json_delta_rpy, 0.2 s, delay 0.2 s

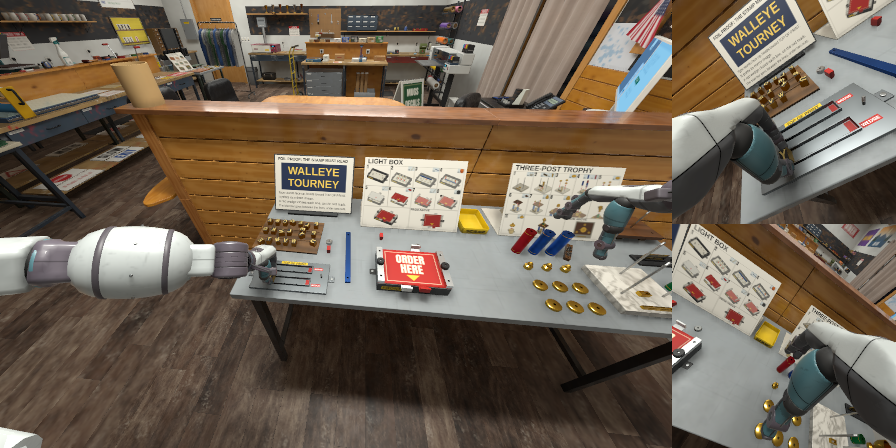R 620 -560 292, 0 0 -100, 100 0 0, 119, tips 21 -14 152, 30 130 154, 6 130 155. L 560 291 38, -1 0 -100, -100 -5 1, 8, tips 22 -39 153, 23 -78 155, 9 -56 79. Base. Head 7 42. Camera 133 10 689, 74 9 -67, 12 -99 0

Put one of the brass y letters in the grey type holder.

{"left": {"position": {"x": 0.4, "y": 0.1, "z": -0.5}, "grip": 0.08, "thumb": {"thumb_x": -0.5, "thumb_y": 6.1, "thumb_z": 1.0}, "index": {"index_x": -0.5, "index_y": -5.6, "index_z": 1.0}}}
